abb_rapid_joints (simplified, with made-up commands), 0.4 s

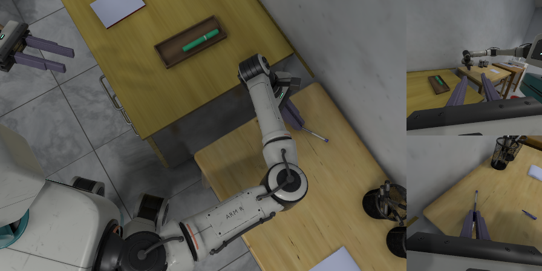R joints 73 51 -86 77 -130 106 130, 478 -528 18, -18 -64 -74, -96 27 0, 9. L joints 23 30 -5 100 -65 84 -41, 441 100 200, 0 -100 -7, -94 -2 33, 42. Torso joints 239. Camera 141 -329 1022, 23 6 -97, 24 -97 0
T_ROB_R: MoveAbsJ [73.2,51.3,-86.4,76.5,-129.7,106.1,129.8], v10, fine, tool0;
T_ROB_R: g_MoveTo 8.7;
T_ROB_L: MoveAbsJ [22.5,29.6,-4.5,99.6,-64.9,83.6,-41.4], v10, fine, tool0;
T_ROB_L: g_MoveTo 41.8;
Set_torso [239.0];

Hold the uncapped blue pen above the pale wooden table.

T_ROB_R: MoveAbsJ [74.8,58.5,-85.0,90.4,-129.2,106.5,127.7], v150, fine, tool0;
T_ROB_R: g_MoveTo 0.1;
T_ROB_L: MoveAbsJ [24.8,26.7,-8.9,101.3,-69.0,82.8,-46.9], v100, fine, tool0;
